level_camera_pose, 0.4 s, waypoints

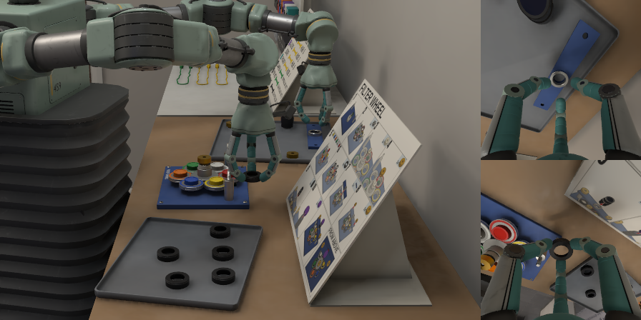R 28 495 1323, 0 100 0, 4 0 -100, 32, tips 0 -23 146, 21 13 146, -22 13 146. L 210 515 1796, 0 100 0, 56 0 83, 37, tips 0 27 147, 23 -13 146, -22 -13 146. Base. Camera 573, 0 33 94, 100 -1 0
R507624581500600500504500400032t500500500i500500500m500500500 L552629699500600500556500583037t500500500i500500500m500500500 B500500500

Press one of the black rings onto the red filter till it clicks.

R501624602500600500505500400018t500513495i485491493m516491493
